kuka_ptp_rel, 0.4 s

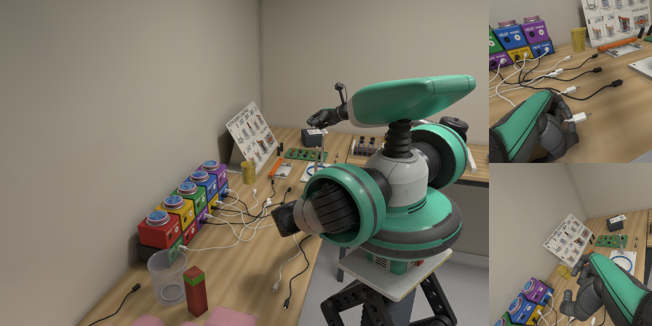R joints 61 78 -48 120 59 -49 115, 551 -243 361, 51 72 -47, 76 -63 -16, 16, tips 17 25 107, 17 69 108, 7 44 74, -10 40 66, -21 39 60. L joints 54 -8 -90 66 8 -73 127, 479 -196 -3, 22 -40 -89, -87 -49 0, 1, tips 18 -34 107, 19 -56 108, 6 -43 74, -10 -40 66, -22 -39 59. Torso joints 346. Base. Camera -451 842 895, 72 -54 -43, -62 -79 -4

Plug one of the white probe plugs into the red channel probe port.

R: PTP_REL {A1 0.01, A2 0.03, A3 0.01, A4 0.09, A5 -0.04, A6 -0.04, A7 0.07}
R: GRIP(16.1)
L: PTP_REL {A1 -0.02, A2 0.09, A3 -0.01, A4 0.17, A5 -0.04, A6 -0.07, A7 0.04}
L: GRIP(0.4)
L: SET_thumb({thumb_x 1.3, thumb_y -10.9, thumb_z -6.3})
L: SET_index({index_x 1.8, index_y 9.7, index_z -6.9})
L: SET_middle({middle_x 0.0, middle_y 0.0, middle_z -3.2})
L: SET_ring({ring_x 0.0, ring_y 0.2, ring_z -3.3})
L: SET_little({little_x 0.6, little_y -0.4, little_z -1.7})
